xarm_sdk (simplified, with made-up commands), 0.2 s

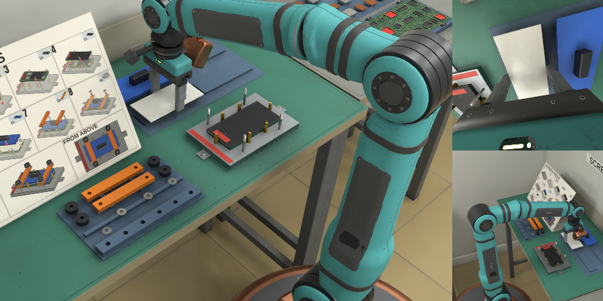R 561 111 31, 0 0 -100, 99 14 0, 74. Camera -451 742 984, 57 -46 -68, -58 -81 6
arm.set_servo_cartesian([561.4, 110.6, 31.4, -179.8, 0.0, 98.2])
arm.set_gripper_position(575)

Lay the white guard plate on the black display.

arm.set_servo_cartesian([531.4, 92.1, 67.6, -179.8, 0.0, 98.2])
arm.set_gripper_position(545)
